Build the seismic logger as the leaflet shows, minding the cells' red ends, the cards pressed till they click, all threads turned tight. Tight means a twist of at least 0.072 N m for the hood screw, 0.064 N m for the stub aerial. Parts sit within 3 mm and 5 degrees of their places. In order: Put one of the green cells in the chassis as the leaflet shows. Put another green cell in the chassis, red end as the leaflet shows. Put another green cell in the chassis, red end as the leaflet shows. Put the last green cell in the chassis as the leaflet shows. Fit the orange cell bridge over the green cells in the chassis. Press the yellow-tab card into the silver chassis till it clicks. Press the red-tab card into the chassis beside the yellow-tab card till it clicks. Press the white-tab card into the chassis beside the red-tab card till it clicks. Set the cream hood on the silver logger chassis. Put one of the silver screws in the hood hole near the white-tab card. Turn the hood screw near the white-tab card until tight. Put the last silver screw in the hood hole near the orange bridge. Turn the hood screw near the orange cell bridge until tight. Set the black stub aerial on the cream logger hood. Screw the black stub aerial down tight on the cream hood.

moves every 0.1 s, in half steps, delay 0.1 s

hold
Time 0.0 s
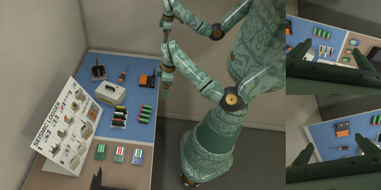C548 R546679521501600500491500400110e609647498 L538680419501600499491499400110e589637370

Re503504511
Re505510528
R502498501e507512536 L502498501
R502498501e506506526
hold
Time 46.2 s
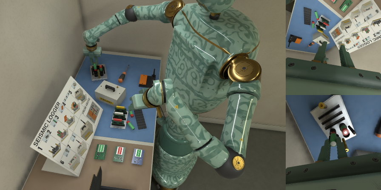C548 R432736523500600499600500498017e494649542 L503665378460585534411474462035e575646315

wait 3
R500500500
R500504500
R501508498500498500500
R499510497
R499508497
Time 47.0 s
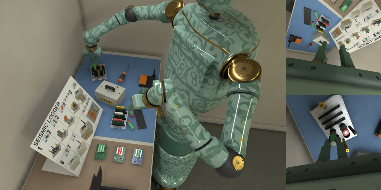C548 R432737523500600499600500498017e494650542 L503665377460585534411474462035e575646315

R500512496
R499516497
R500500500500500500504
hold
hold
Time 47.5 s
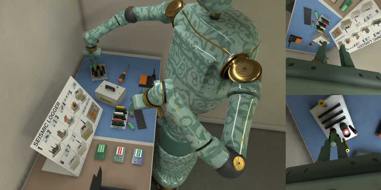C548 R431737522500600499600500499017e494650541 L503665377460585534411474462035e575646315

hold
hold
hold
R502496501
R503492504
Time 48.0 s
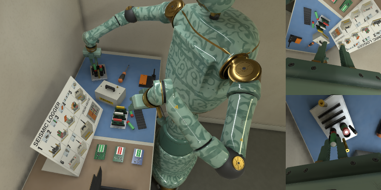C548 R431737522500600499600500498017e494650541 L503665377460585534411474462035e575646315

R503492504
hold
R500498500
hold
R500500500
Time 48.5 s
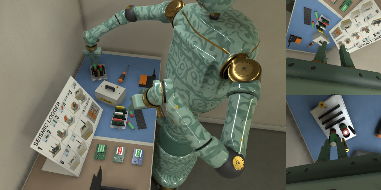C548 R432736523500600499600500498017e494650542 L503665377460585534411474462035e575646315

R499502497
R497506496500502500500
R497508496
R499508497
R500508496
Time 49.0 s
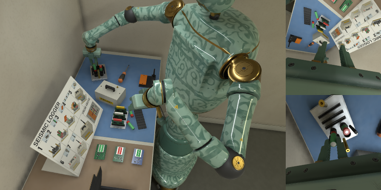C548 R431737522500600499600500497017e493651540 L503665377460585534411474462035e575646315

R500508496
R500510496
R501510498
R500510500
R500510500
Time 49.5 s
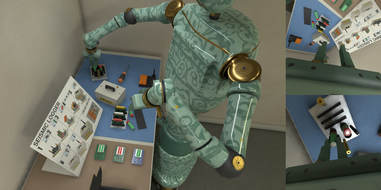C548 R431740522501600500600499498017e493652539 L503665378460585534411474462035e575646315

R500512500
R500512500
R500514500
R500516500
R499516497
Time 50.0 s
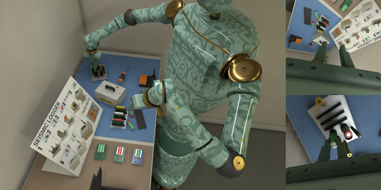C548 R431743522500600499600500498017e493654538 L503665377460585534411474462035e575646315

R499514497
R500500500
hold
hold
R499498497
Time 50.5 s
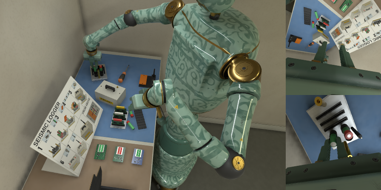C548 R431744522501600499600499498017e493654537 L503665378460585534411474462035e575646315

hold
hold
R499498497499500502510
R499498497499500502506
hold
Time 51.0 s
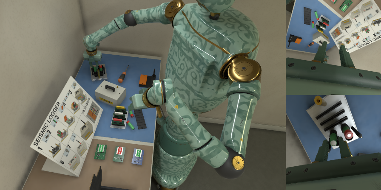C548 R431744522500600499600500498026e493654537 L503665378460585534411474462035e575646315

hold
R502488501 L503516511497500498514
R502458501 L507554536491502491500
R506434490498498499500 L510586556487504486513
R519424465493494501500 L511596566485504485500
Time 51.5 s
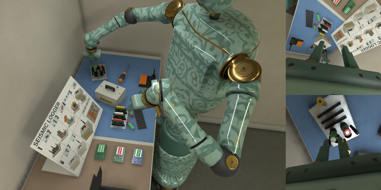C548 R431738522500600499600500498023e494652540 L504673383465588531410476464061e572648316

R533424441488490500500 L511596566484504487504
R545426420486486501500 L514596565484504487500e455550553
R550428406484484500500 L513596562485504485500e458552559
R552430403483484502500 L512596564485504485500e461548563
R552428403483484502500 L512596564485504485500e463544566
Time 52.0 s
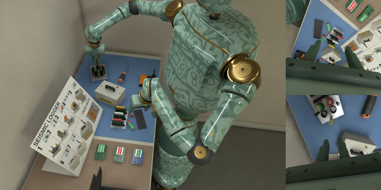C548 R441718502499599487600502509023e498642549 L507700401478596519406485470066e560661330

R554428402483484502500 L514596565485504485500e466544573
R554428402483486502500 L512594564485504485500e471542578
R552428403483486502500 L512594564485504485500e476540580
R552428403482484504500 L512594561487502486500
R553430401484484505500 L510592556489502487500
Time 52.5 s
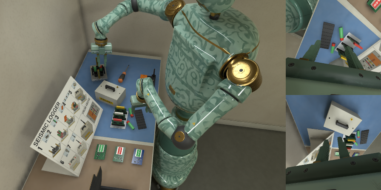C548 R456698476498596472597508521023e498638551 L510727419494600506403495476066e551673351

R553428401484486505500 L508588543491502491500
R553426401483486506500 L503582523496502495500
R553428404483484506500 L502564505
R552428403483486506500 L501532498
R552428403483486506500
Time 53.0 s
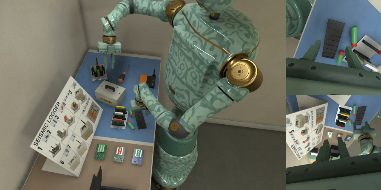C548 R470678449497590457593518533023e491638543 L512748427500600500403500478066e551681366

R551428405483486506500
R545440420485488506500
R526468457
hold
hold
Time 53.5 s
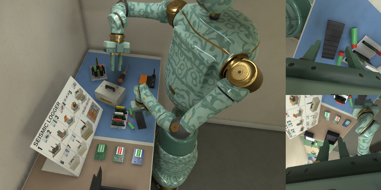C548 R480664430497585448589526538023e482637529 L511748426500600500403500477066e551681366

R499500502
L500500500
hold
hold
R500500500
hold
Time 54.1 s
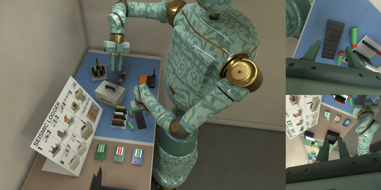C548 R480664431498585447589526538023e482637529 L511748426500600500403500477066e551681366

hold
L503520504500500500497
L505542507
L505548507
L503540502
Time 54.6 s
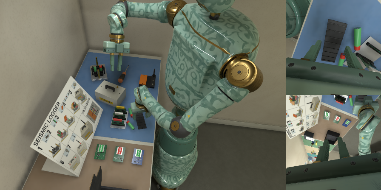C548 R480664431498585447589526538023e482637529 L512754427500600500403500477063e552682368

L502522501
hold
L500500500500502500500
hold
hold
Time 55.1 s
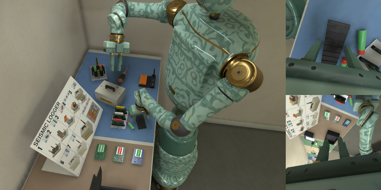C548 R480664431498585447589526538023e482637529 L512758428500600500402500478063e553684371

hold
L501502498
L501506498
L500508500
L500506500
L502504501
hold
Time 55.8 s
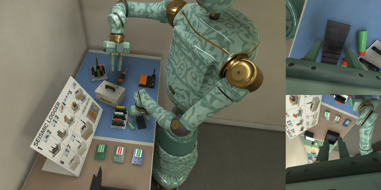C548 R480664431498585447589526538023e482637529 L512760428500600500402500478063e553684371

hold
L500498500500500500481
hold
hold
hold
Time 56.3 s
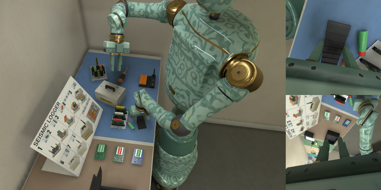C548 R480664431498585447589526538023e482637529 L512760428500600500402500478050e553684371

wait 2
L509498509500512500500
L515496518500524500500
L520496522500530500500
L519498524500530500500
L517500523500530500500
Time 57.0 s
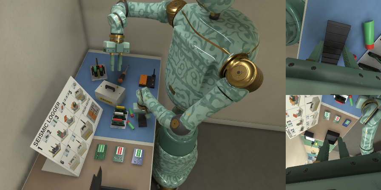C548 R480664431498585447589526538023e482637529 L515759431500600500400500496050e553684372

L518500521501530498500
L518500521501530498500
L516500520500528500500
L511500513500516500500
L504500505500506500500
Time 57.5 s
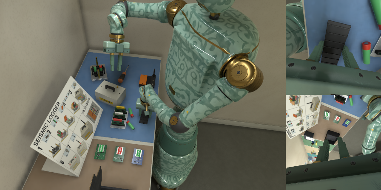C548 R480664431498585447589526538023e482637529 L520760437501600500403501523050e552684375

hold
hold
L501498498500500500513
hold
hold
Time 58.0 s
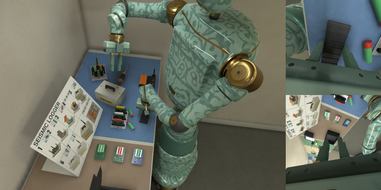C548 R480664431498585447589526538023e482637529 L520760437501600500403501524062e552684376

L500500500
L500486500
L501460503
L494442503499492502469
L481438505500476504500
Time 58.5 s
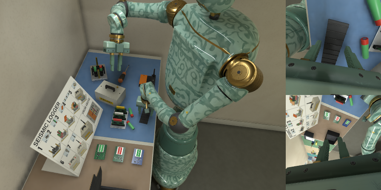C548 R480664431498585447589526538023e482637529 L520754437500600500403500523063e552683374

L458450506499456506463
L436472503500436509500
L428492501501436510500
L435510503501456507500
L452514503500476504500
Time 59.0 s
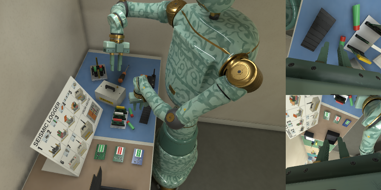C548 R480664431498585447589526538023e482637529 L505746438494600499403494477024e547680377

L478508502
hold
hold
hold
hold
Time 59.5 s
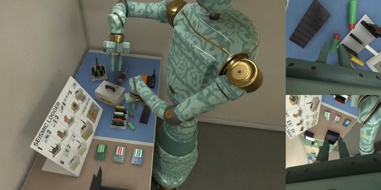C548 R480664431498585447589526538023e482637529 L501747439493600498405492471024e546679381

L492518498499498502500
L487536495
L489542496500498500500
L494538499
L498522499502500501500
